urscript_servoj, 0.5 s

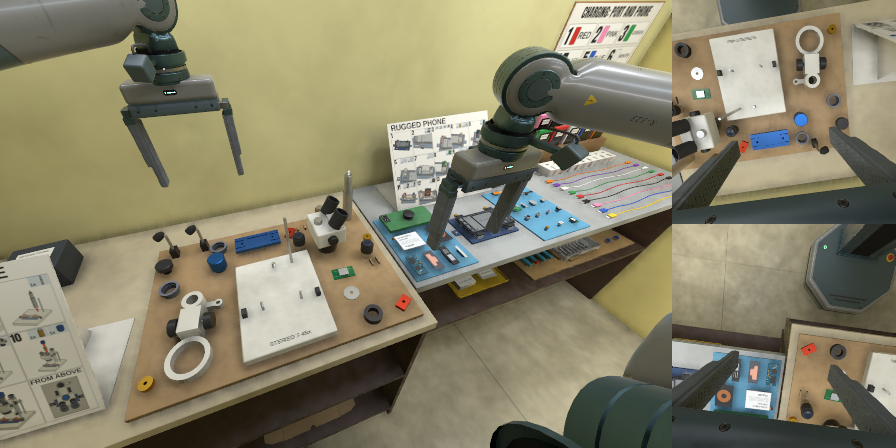R joints 128 74 -107 131 -69 98 -123, 406 -384 240, 0 0 -100, 0 100 0, 128. L joints 114 17 -96 76 112 -97 59, 657 64 319, 0 0 -100, 0 100 0, 128. Torso joints 623. Base. Head -19 40. Camera 137 -32 578, 72 -25 -65, -33 -94 0
servoj([2.2305, 1.2889, -1.8623, 2.2833, -1.2119, 1.7132, -2.1481]) # right
rq_move(0) # right
servoj([1.9926, 0.3039, -1.6705, 1.3262, 1.9523, -1.6950, 1.0269]) # left
rq_move(0) # left
set_torso([0.623])
set_base([0.000, 0.000, 0.0000])
set_head([-0.3351, 0.6982])

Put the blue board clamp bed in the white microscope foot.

servoj([2.2305, 1.2907, -1.8623, 2.2841, -1.2124, 1.7142, -2.1487]) # right
set_base([0.017, -0.020, 0.0105])
